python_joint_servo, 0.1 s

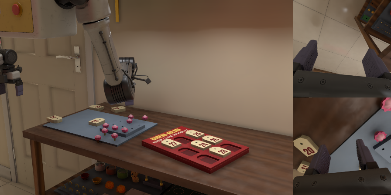R joints 15 7 -31 93 14 -102 72, 444 -102 80, 0 0 -100, -65 -76 0, 55. L joints -37 19 22 131 28 -98 10, 180 400 118, 0 0 -100, 22 -98 0, 94. Torso joints 491. Camera -797 -981 499, 82 51 -26, 53 -85 -1
right.servo_j([0.264, 0.123, -0.535, 1.617, 0.238, -1.782, 1.259])
right.gripper.move(0.055)
left.servo_j([-0.640, 0.337, 0.378, 2.280, 0.493, -1.715, 0.168])
left.gripper.move(0.094)
torso.move(0.491)

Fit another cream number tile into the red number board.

right.servo_j([0.355, 0.043, -0.611, 1.474, 0.234, -1.739, 1.199])
left.servo_j([-0.641, 0.337, 0.378, 2.279, 0.493, -1.713, 0.167])
